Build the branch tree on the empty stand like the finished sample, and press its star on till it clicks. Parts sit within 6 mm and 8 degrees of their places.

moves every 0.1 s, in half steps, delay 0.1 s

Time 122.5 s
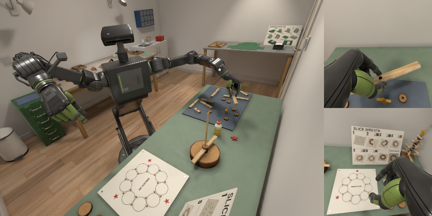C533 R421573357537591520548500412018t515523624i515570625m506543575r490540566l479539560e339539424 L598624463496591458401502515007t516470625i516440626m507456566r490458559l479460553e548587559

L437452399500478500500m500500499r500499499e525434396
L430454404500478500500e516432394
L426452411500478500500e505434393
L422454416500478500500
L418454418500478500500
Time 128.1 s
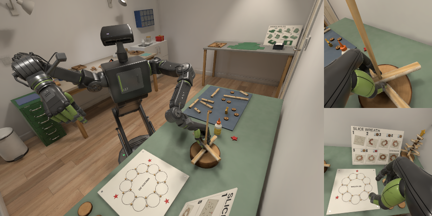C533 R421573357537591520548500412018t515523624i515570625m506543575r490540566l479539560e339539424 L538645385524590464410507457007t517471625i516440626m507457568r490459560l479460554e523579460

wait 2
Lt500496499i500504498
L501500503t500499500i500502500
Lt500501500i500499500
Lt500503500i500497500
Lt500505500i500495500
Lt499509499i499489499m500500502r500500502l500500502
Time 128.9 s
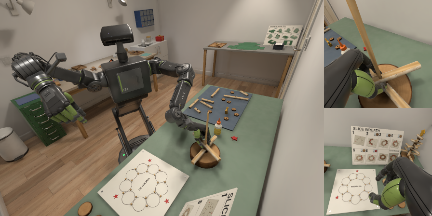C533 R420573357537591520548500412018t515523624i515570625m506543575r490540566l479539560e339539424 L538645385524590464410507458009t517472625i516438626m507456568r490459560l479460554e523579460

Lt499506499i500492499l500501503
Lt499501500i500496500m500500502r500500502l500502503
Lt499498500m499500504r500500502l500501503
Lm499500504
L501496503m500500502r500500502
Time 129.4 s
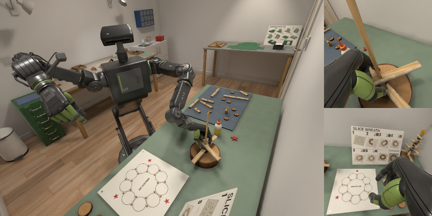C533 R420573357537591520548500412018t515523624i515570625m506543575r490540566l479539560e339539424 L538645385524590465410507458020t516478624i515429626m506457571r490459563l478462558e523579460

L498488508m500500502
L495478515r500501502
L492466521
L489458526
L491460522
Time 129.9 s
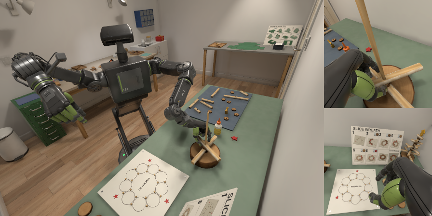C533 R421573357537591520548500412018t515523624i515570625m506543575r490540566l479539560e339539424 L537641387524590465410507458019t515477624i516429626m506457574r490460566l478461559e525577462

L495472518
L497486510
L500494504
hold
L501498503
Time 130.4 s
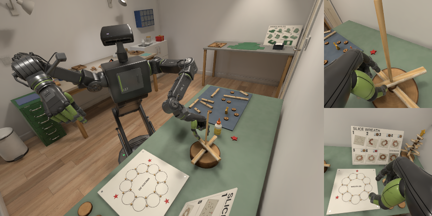C533 R420573357537591520548500412018t515523624i515570625m506543575r490540566l479539560e339539424 L535635390524590464410507457019t515477624i516429626m506457574r490460566l478461559e527573465

hold
Lt500503501i499496501
Lt500514502i499484501
Lt500526501i500476500
Lt500528498i500475498
Lt500520496i501482496
hold
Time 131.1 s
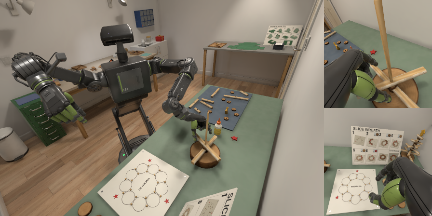C533 R420573357537591520548500412018t515523624i515570625m506543575r490540566l479539560e339539424 L535635390524590465410507458056t515502626i515404626m506457574r490460566l478461559e527573465

Li500496499
Lt500502500
hold
Lt500494501i500504501
L508496515t500483501i500512502
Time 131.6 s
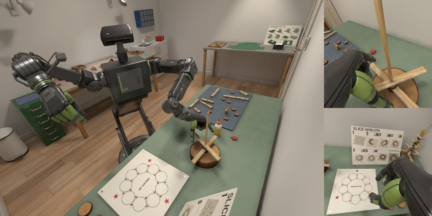C533 R420573357537591520548500412018t515523624i515570625m506543575r490540566l479539560e339539424 L535635390524590465410507457072t515513623i515394624m506457575r490460566l478461559e527573465

L518492531499502502500t500485499i500513501
L536484558499506502500t500488494i500513495
L552478584499508502500t501489487i500511488
L562480603497508501500t501490485i501512483
L568482610499510502500t501490489i501510488e568482615
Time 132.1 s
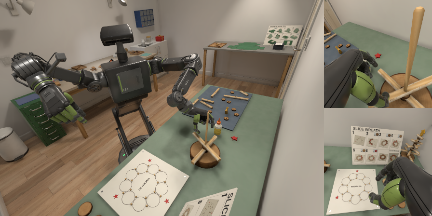C533 R420573357537591520548500412018t515523624i515570625m506543575r490540566l479539560e339539424 L542632402522590463408506461039t516491618i515415620m506457575r490460566l478461559e537569476

L568486613500510500500t499495497i500503499m500500499e559486624
L567490612500510500500t500500498i500500499m500499500e551500633
L567498612499508502500t500498499i500503498e542514640
L567504612499508502500t501490496i502512494m500500498r500500498l501499499e532536646
L567506612499510502500t500497499i500501499m500501500r499500500l501500500e518550655
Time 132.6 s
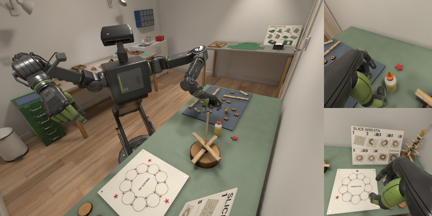C533 R421573357537591520548500412018t515523624i515570625m506543575r490540566l479539560e339539424 L560630431518590460405505469027t516483607i516424608m506456574r490460566l478461559e553568511

L568510613499510502500t500501500i500498501r500500501l500500501
L568516613500508500500m500500501
L568518610500508500500
L566520609499508502500
L566520609497510501500
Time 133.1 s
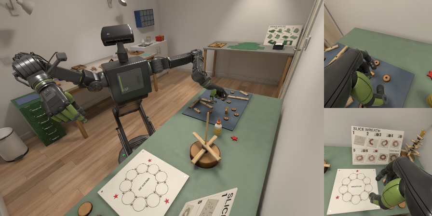C533 R421573357537591520548500412018t515523624i515570625m506543575r490540566l479539560e339539424 L578633461513590458403504478023t516480606i517426608m506457574r490460566l478461560e551583551

L568522610498510499500
L568522610500508500500e434552587
L565522611499508502500e436544569
L566522609499510502500e441538555
L566522609500510500500
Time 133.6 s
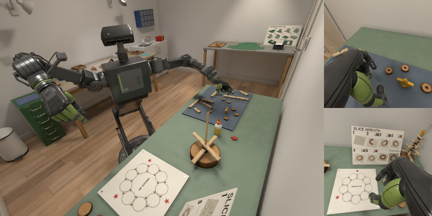C533 R421573357537591520548500412018t515523624i515570625m506543575r490540566l479539560e339539424 L596640491508590456401502486023t516480606i517426608m506457574r490460566l478461560e535598578

L567522608500510500500
L567522608500508500500
L567520608500508500500e486506511
L565520607500510500500e495510502
L564522604500510500500e507514490
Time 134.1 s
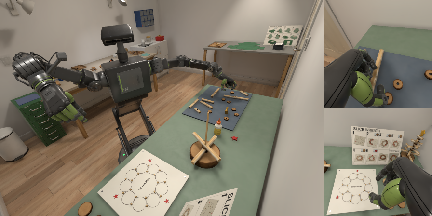C533 R421573357537591520548500412018t515523624i515570625m506543575r490540566l479539560e339539424 L614646520502589455400500495023t516480606i517426608m506457574r490460566l478461560e526601585

L556528589500508500500
L547536566500506500500
L534538539
L520536514
L508522502
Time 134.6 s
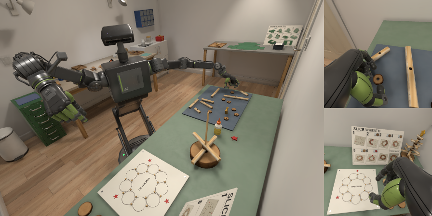C533 R421573358537591520548500412018t515523624i515570625m506543575r490540566l479539560e339539424 L628655541499589454400499502023t516480606i517426608m506457574r490460566l478461560e530605580

hold
L498498499
L498498499
hold
L502508496
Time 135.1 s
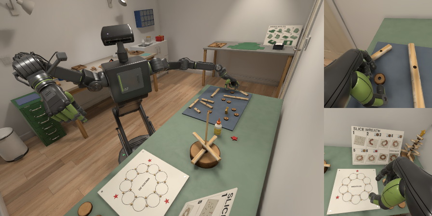C533 R421573357537591520548500412018t515523624i515570625m506543575r490540566l479539560e339539424 L629658542499589455400500501023t516480606i517426608m506457574r490460566l478461560e531605579

L504518496
L504522496
L504522496
L502520496
L499518497
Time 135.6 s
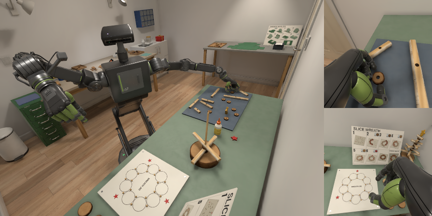C533 R421573357537591520548500412018t515523624i515570625m506543575r490540566l479539560e339539424 L630664541499589454400500502023t516480606i517426608m506457574r490460566l478461560e533607577

L498510499
hold
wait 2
Lt500496501i500505501
Li500505500
Li500505500
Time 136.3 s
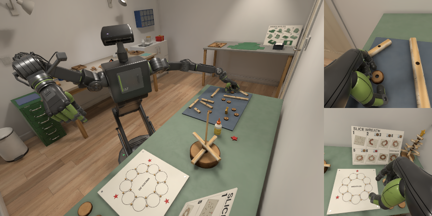C533 R421573357537591520548500412018t515523624i515570625m506543575r490540566l479539560e339539424 L630665541499589454400500502022t517480606i517427608m506457574r490460566l478461560e534607576

Lt500496500i501505500
Li501505500
L500502500i501505500
Lt499500499i500501499r500500499l500500499
Lm500500498r500500498l501500498
Lt499500500m500500497r500500497
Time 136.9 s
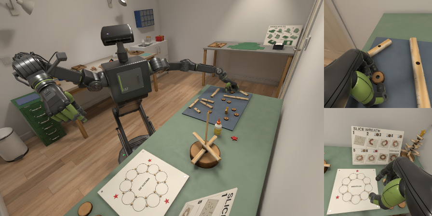C533 R421573357537591520548500412018t515523624i515570625m506543575r490540566l479539560e339539424 L630665541499589455400500502015t518476606i518435607m506457574r490460566l478461559e534607576

Lt499499500i500501500l500499498
hold
hold
L496486498
L494468495
L485450477500502500500
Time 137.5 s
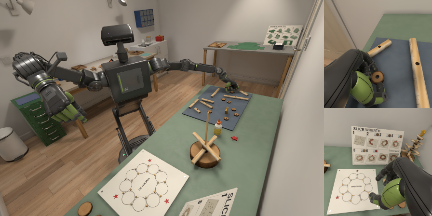C533 R421573357537591520548500412018t515523624i515570625m506543575r490540566l479539560e339539424 L630664541499589455400500501015t517476606i518434608m506457571r490460563l478460557e533607577

L473444455500504500500
L456448431500504500500
L446454412500504500500e487486518
L440456401500506500500
L440454398500506500500
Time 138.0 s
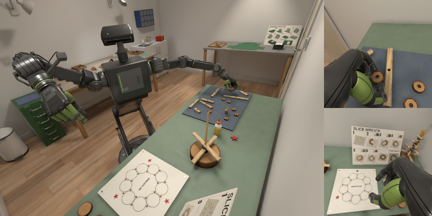C533 R421573357537591520548500412018t515523624i515570625m506543575r490540566l479539560e339539424 L620651525498589455400500505015t517476606i518434608m506457571r490460563l478460557e530602582

L438454397500506500500
L439454395e515492488
L439456395499506502500e521496481
L439454395499506502500
L438454397499506502500
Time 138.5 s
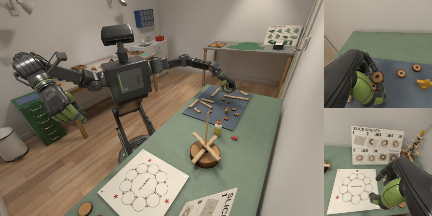C533 R421573357537591520548500412018t515523624i515570625m506543575r490540566l479539560e339539424 L604639497496589455400500509015t517476606i518434608m506457571r490460563l478460557e532598581

L436456396500506500500
L438456397500506500500
L438454397499506502500
L438456397499506502500
L438456397500506500500
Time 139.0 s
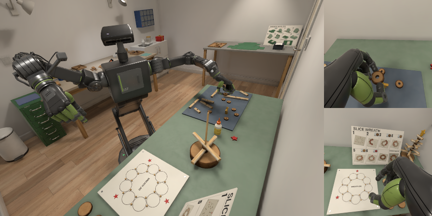C533 R421573357537591520548500412018t515523624i515570625m506543575r490540566l479539560e339539424 L587627469493589455401500514015t517476606i518434608m506457571r490460563l478460557e542591569

L437454399500506500500
L437454399500506500500
L438456397e531450404
L440456398500504500500e523444397
L440452401500506500500e513446395
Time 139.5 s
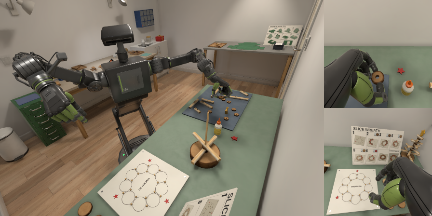C533 R421573357537591520548500412018t515523624i515570625m506543575r490540566l479539560e339539424 L571616441491589456402500519015t517476606i518434608m506457571r490460563l478460557e553580546

L437454399500506500500e506452395
L437454399498506499500e496454393
L439456400e487456393
L439452400498504499500e478458393
L438452401500506500500e470462395
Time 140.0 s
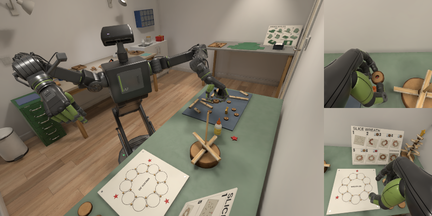C533 R421573357537591520548500412018t515523624i515570625m506543575r490540566l479539560e339539424 L555604413489589456403500523015t517476606i518434608m506457571r490460563l478460557e553567518

L439458407500506500500e465468401
L445462414498506499500e460474410
L461470435
L475478461
L490488484
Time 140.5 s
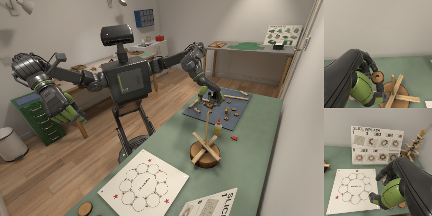C533 R420573357537591520548500412018t515523624i515570625m506543575r490540566l479539560e339539424 L541595390488589457404500528015t517476606i518434608m506457571r490460563l478460557e544559494

hold
hold
hold
L498500495
L494502486
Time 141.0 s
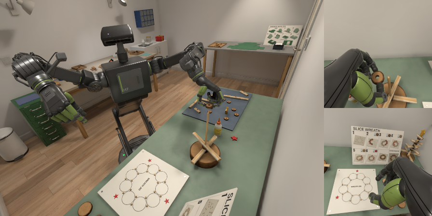C533 R421573357537591520548500412018t515523624i515570625m506543575r490540566l479539560e339539424 L540594389488589456404500527015t517476606i518434608m506457571r490460563l478460557e543558491

L493504479
L494504477
L495506484
L496508491
L499510497
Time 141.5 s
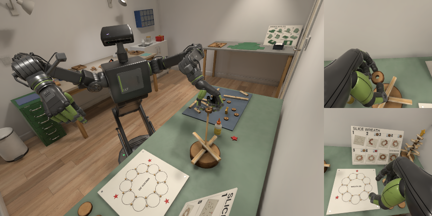C533 R421573357537591520548500412018t515523624i515570625m506543575r490540566l479539560e339539424 L538596383488589456404500528015t517476606i518434608m506457571r490460563l478460557e540559486

L501512503
L501510503
L501508503
hold
hold
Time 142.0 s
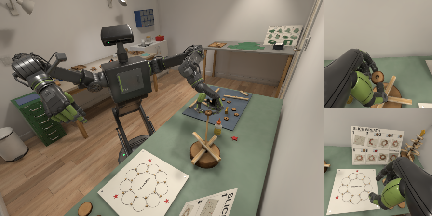C533 R421573357537591520548500412018t515523624i515570625m506543575r490540566l479539560e339539424 L538599383488589456404500528015t517476606i518434608m506457571r490460563l478460557e541561485

hold
L501512503
L501530503
L501556503e505516498
L501574503
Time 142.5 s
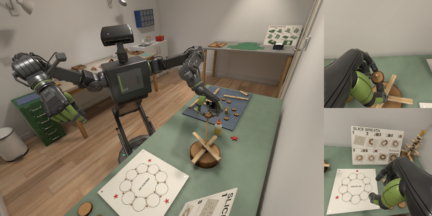C533 R420573357537591520548500412018t515523624i515570625m506543575r490540566l479539560e339539424 L538604383488589456404500527015t517476606i518434608m506457571r490460563l478460557e541562485

L501582503
L501586503
L501586503
L501586503e503538490
L501584503499500502500e501538489
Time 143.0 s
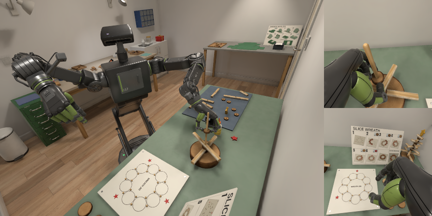C533 R421573357537591520548500412018t515523624i515570625m506543575r490540566l479539560e339539424 L538627383488589456404500527015t517476606i518434608m506457571r490460563l478460557e543572484

L501580503e499538488
L501564503e498534490
L501542503e497522492
L501520503
hold
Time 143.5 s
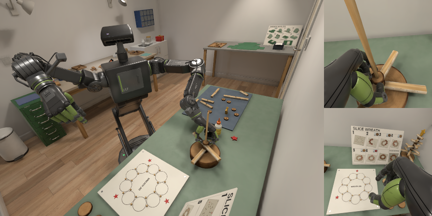C533 R421573357537591520548500412018t515523624i515570625m506543575r490540566l479539560e339539424 L538644383487589456404500528015t517476606i518434608m506457571r490460563l478460557e543580482

hold
hold
Li500501500
Li500501500
Lt500502500i500498500
Lt500505501i500495500
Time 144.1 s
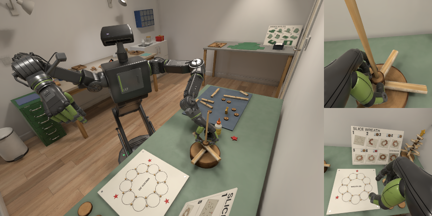C533 R420573357537591520548500412018t515523624i515570625m506543575r490540566l479539560e339539424 L538644383487589456404500528015t517476606i518434608m506457571r490460563l478460557e543581481

Lt498506501i499492500m500500501r500500501l500500501
Lt499503500m500500502r500500502
Lt500500499m500500502l500500501
Lm500500502r500500502l500500501
Lt500499500
hold
L500492504l501501501
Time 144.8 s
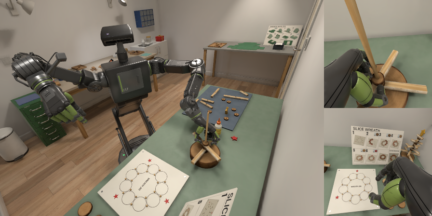C533 R421573357537591520548500412018t515523624i515570625m506543575r490540566l479539560e339539424 L538644383487589456404500528024t516481606i517426608m506457574r490460566l478460559e543581481

L502484510
L504472518
L507460526
L507458526
L507466521
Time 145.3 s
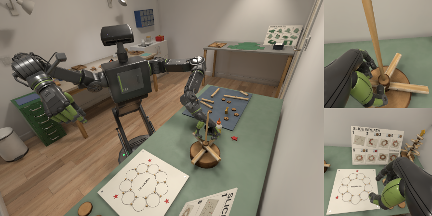C533 R421573357537591520548500412018t515523624i515570625m506543575r490540566l479539560e339539424 L539638387488589456404500527024t516480606i517426608m506457574r490460566l479461559e545578485

L504480515
L503490508
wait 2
Lt501500501i500499502
Lt501505508i498493510
Lt502515516i498481516
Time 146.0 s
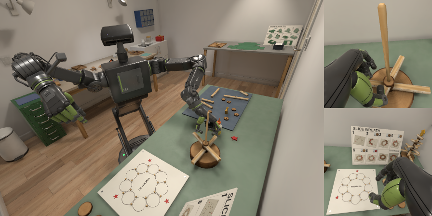C533 R421573357537591520548500412018t515523624i515570625m506543575r490540566l479539560e339539424 L540634389487589456404500528024t516480607i517425608m506457574r490460566l479461559e546576488

Lt500525515i499476512
Lt499524508i501482505
Lt499515501
Lt498507499i500496499
hold
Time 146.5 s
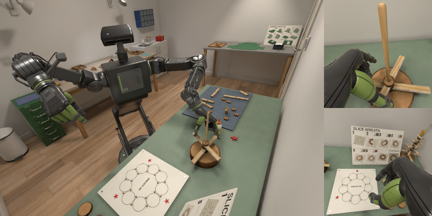C533 R421573357537591520548500412018t515523624i515570625m506543575r490540566l479539560e339539424 L540635389487589456404500528067t517509624i515397625m506457574r490460566l479461559e546576488

hold
Li500497499
L502498510500498500500t500489501i500512500
L503498524500494500500
L511496550500488500500t500486500i500512500e512490529
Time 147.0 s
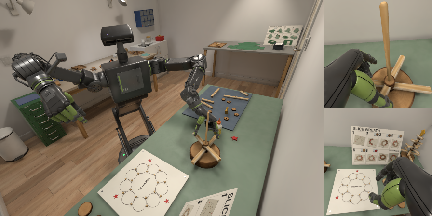C533 R421573357537591520548500412018t515523624i515570625m506543575r490540566l479539560e339539424 L540635390488589456404500526059t515505624i515406626m506457574r490460566l479461559e547576489

L518498581501480498500t500488500i500512500e521488551
L524498604501474498500t499487500i500513500e527496567
L526500618500472500500t499486500i500512500e525500575
L530500623502470501500t500489500i500510500e522502581
L537502622502468501500t500491500i500505500e519506583
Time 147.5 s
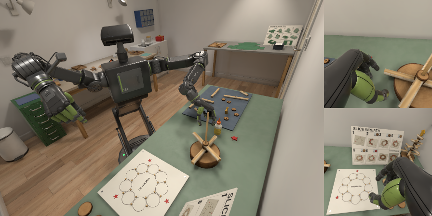C533 R421573357537591520548500412018t515523624i515570625m506543575r490540566l479539560e339539424 L546634415498589455400501506029t514485624i515424625m506457574r490460566l479461559e552574503

L550504615503466499500t500502500i500502500e516512584
L562508608503468499500t501493499i501511498m500500499r500500499l500500499e510516583
L570510600502468501500t500496500i500502500m500499500r499500500l500500501e504516585
L577510595500468500500t501490499i501508499m500500499r500500499l500500499e500518585
L580510594503468499500t500500501i499496501m500500501r500500501l500500501e495522576
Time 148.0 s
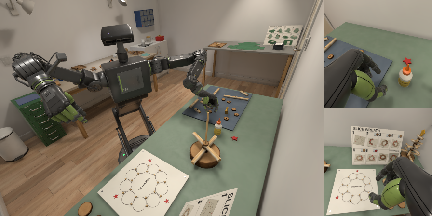C533 R421573357537591520548500412018t515523624i515570625m506543575r490540566l479539560e339539424 L562636444511590457403500476017t515476624i516432625m506456574r490460566l479461560e556578526

L582510595503468499500t500502500e491520576
L580512594502468501500
L581512592500468500500t500501500
L581510592501468498500
L581510592503468499500
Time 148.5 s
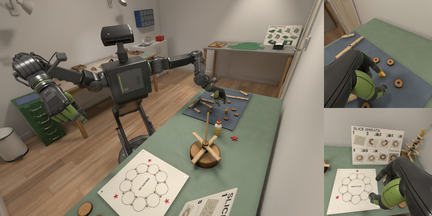C533 R421573357537591520548500412018t515523624i515570625m506543575r490540566l479539560e339539424 L585640469523590463414501449018t515477624i515430626m506457574r490460567l479461560e553584547

L579510591503468499500
L579510591501468498500
L579510591501468498500
L581510592500468500500
L580512590502468501500
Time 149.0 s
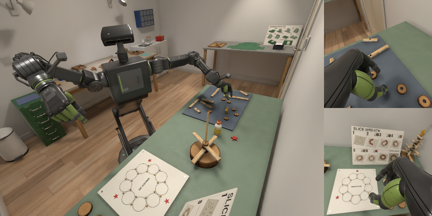C533 R421573357537591520548500412018t515523624i515570625m506543575r490540566l479539560e339539424 L607643494533590472433502426018t515477624i515430626m506457574r490460567l479461560e549588559

L578510589503468499500
L569514577501474498500
L552526562500480500500
L533534541500488500500
L517536524501494498500
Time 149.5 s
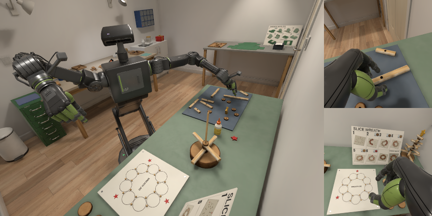C533 R421573357537591520548500412018t515523624i515570625m506543575r490540566l479539560e339539424 L625649515538591481452502412018t515477624i515430626m506457574r490460567l479461560e548588560

L506526510
hold
hold
L497496501
hold
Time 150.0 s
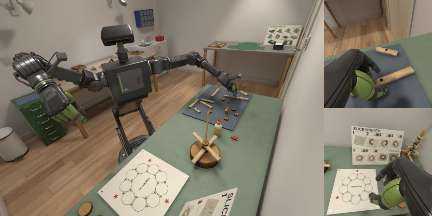C533 R421573357537591520548500412018t515523624i515570625m506543575r490540566l479539560e339539424 L627654518539591482453503412018t515477624i515430626m506457574r490460567l479461560e549588558

L499502502
L500512504
L500522504
L498524504
L499520502
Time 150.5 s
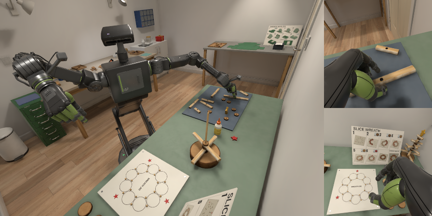C533 R421573357537591520548500412018t515523624i515570625m506543575r490540566l479539560e339539424 L627657518539590482453503412018t515477624i515430626m506457574r490460567l479461560e549589558

L499516502
L498510499
hold
L497502501
Lt499501500
hold
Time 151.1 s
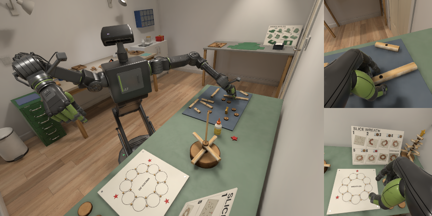C533 R421573357537591520548500412018t515523624i515570625m506543575r490540566l479539560e339539424 L627660519539590482453502412018t516476624i515430626m506457574r490460567l479461560e549589557

Lt499496500i500506500
hold
Lt499496500i501506500
Lt499495500i501506500
Lt499495500i501506500
Lt498495500i500506500
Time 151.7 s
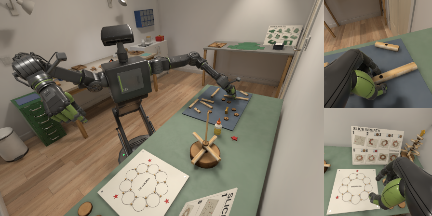C533 R421573357537591520548500412018t515523624i515570625m506543575r490540566l479539560e339539424 L627660518539590482453502412011t516473625i516437626m506457574r490460567l479461560e549589557

L501502503502500501500t498494500i500505500
Lt499495498i500505498r500500499l500500499
Lt499491497i501508497m500500497r500500497l500500497
Ll501500497
Lt499490498i501508498m500500497r500500497
